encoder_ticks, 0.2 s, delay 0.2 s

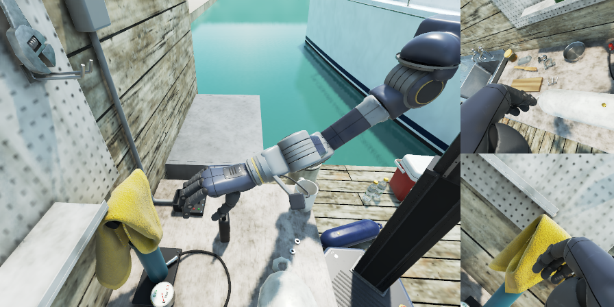R joints 34 49 -41 85 -9 -68 41, 677 -353 1175, 44 -25 -87, 75 -42 50, 51, tips 15 14 124, 21 80 125, 4 80 125, -13 81 122, -28 83 110. L joints 5 113 -56 78 68 -116 64, 473 -14 1407, 0 0 -100, -100 0 0, 96, tips 15 12 123, 21 -106 124, 4 -106 125, -13 -107 122, -28 -104 102. Torso joints 721. Camera 820 -91 1575, -50 -59 -63, -75 66 -1
2435,2604,1583,3012,1944,1272,2509,51,15,14,124,21,80,125,4,80,125,-13,81,122,-28,83,110,2105,3332,1405,2936,2821,733,2781,96,15,12,123,21,-106,124,4,-106,125,-13,-107,122,-28,-104,102,721

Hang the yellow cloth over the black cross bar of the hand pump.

2433,2626,1587,3179,1966,1088,2480,72,15,3,124,21,90,125,4,90,125,-13,91,122,-28,92,108,2106,3331,1405,2937,2821,734,2782,96,15,12,123,21,-106,124,4,-106,125,-13,-107,122,-28,-104,102,722
